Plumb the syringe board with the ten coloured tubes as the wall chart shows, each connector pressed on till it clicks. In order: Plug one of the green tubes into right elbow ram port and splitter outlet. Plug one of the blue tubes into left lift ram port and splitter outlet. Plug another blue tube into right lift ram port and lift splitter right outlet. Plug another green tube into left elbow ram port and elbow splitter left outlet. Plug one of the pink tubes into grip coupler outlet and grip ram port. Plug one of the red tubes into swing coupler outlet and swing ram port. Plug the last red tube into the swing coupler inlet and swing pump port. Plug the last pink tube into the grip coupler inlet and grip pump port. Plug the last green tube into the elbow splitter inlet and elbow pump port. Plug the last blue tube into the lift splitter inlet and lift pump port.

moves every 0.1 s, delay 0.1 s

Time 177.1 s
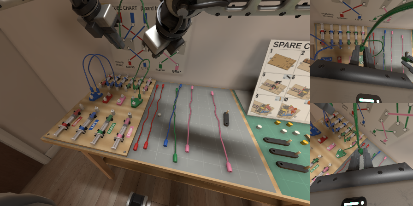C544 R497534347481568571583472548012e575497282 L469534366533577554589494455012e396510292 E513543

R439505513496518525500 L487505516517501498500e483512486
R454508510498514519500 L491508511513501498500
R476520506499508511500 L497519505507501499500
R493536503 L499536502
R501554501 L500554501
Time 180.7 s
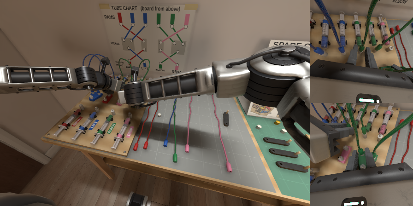C544 R477585351478565573596500529021e555525293 L464585371536564568588500453021e390529290 E513543

R504483486 L493483487
R498471483 L492471486
R491460483 L493460489
R489448487 L495448493
R492444492e498468492 L498444495
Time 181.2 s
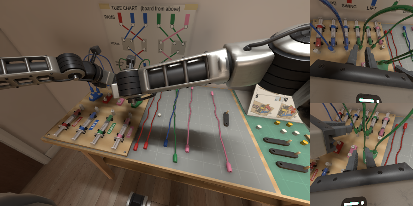C544 R475567343477565573596500529021e556515291 L460567365536564568588500453021e385526282 E513543

R504461496500498497500 L502461494498500500500
R520482499501494493500 L504482491495499500500
R544494501502489486500 L509494486490498499500
R563497501502484480500 L514497480485498499500e507486508
R573498500503481476500 L518497476483498499500
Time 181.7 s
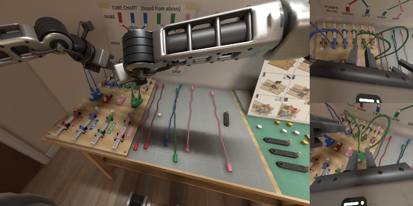C544 R491555342479567571588481544021e571504286 L464555358535573559589493455021e386521283 E513543

R573498501503480475500e556485475 L519498474482497500500
R564499503502481476500e546488475 L522499471482497500500
R554500505502482478500e535493478 L525499469484497500500
R548501510501481479500e528497481 L529500466485496501500
R544502514500481480500e522499484 L534500462485496502500
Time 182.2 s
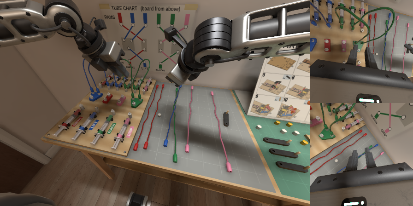C544 R524555345484572567551448568021e595500274 L477554341532588535592480465021e394513291 E513543

R542502519501482480500 L539501459485496502500
R540503521501482480500 L543502457485496502500
R538503523501481480500 L546502455485497502500
R537504523501481479500 L548502454484497502500e545481521
R536504523501481479500 L549503456484496502500e548483519
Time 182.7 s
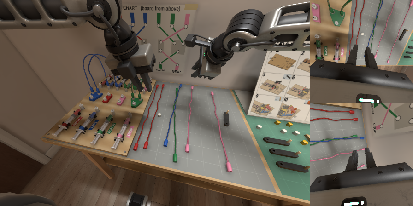C544 R546556356489577563503437577021e601501270 L500555317526596511595477478021e414502302 E513543

R535504521501480480500 L549503458485496502500e551487517
R534504518500480480500 L549504460485496502500e552492515
R533506514500480480500 L549505462485496502500e554497512
R534509512500479480500 L552508463485496503500
R535513510499478480500 L556512463485496505500
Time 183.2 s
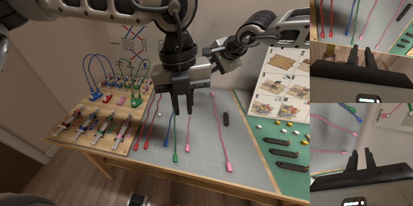C544 R564559365495580560452445569021e604506270 L527558295521597486597478492021e444498310 E513543

R534517509498478480500 L558516464485496505500
R531519508498478480500 L556519466485496505500
R526521507498478480500 L549521472485496505500
R520523506498478481500 L539522477485496505500
R510525504497478481500 L524524485485496505500
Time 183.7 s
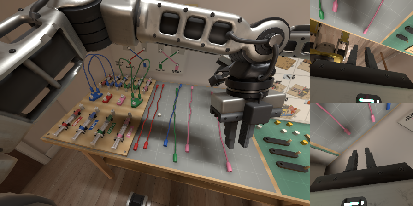C544 R580570369500583556413473541021e605513272 L555568278512591460599489505021e477510308 E513543

R503527503497478481500 L512526492486496506500
R500527502497479482500 L506527496487496506500
R500525501497482485500 L503525497489497506500
R500515500498489491500 L501516498493499504500
R499505500 L500506500498500501500
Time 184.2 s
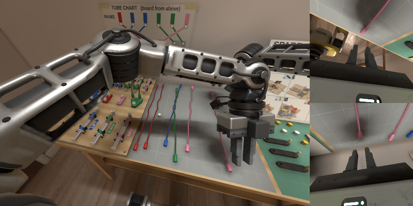C544 R581583370506585552400501510021e602518276 L559580275505581441599502511021e484524308 E513543

hold
hold
hold
hold
R498509497506500500505e505497495 L499510502498499499508
R496517494511500500500 L499521504495499499500
